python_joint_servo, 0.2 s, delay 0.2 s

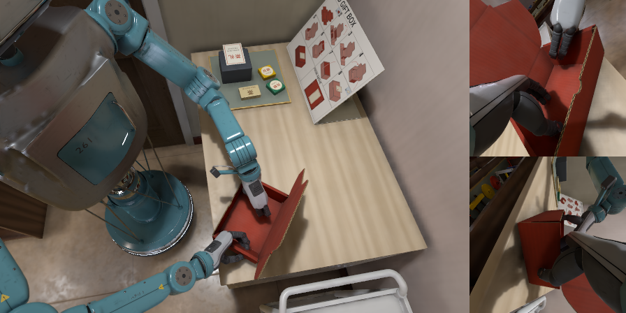R joints 78 33 -110 82 -3 2 28, 571 -71 866, 66 17 -73, -11 99 13, 15, tips 16 34 123, 21 66 125, 4 62 124. L joints 45 17 -47 85 30 -70 8, 545 84 860, -2 11 -99, -83 56 8, 52, tips 15 -13 125, 21 -80 125, 4 -80 125. Torso joints 346. Base. Camera 596 -182 1704, -19 41 -89, 91 42 1
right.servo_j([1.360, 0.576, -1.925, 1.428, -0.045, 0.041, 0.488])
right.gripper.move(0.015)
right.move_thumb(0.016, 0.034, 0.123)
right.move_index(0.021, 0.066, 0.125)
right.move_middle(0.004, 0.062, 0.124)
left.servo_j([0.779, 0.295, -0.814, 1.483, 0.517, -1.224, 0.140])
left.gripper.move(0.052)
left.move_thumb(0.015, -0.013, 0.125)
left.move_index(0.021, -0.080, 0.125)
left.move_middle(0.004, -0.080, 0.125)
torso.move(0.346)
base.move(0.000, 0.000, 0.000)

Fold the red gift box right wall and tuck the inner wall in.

right.servo_j([1.358, 0.577, -1.923, 1.426, -0.046, 0.043, 0.488])
right.gripper.move(0.000)
right.move_thumb(0.020, 0.054, 0.116)
right.move_index(0.020, 0.051, 0.121)
right.move_middle(0.005, 0.056, 0.122)
left.servo_j([0.843, 0.318, -0.863, 1.428, 0.723, -1.204, -0.191])
left.move_index(0.021, -0.081, 0.125)
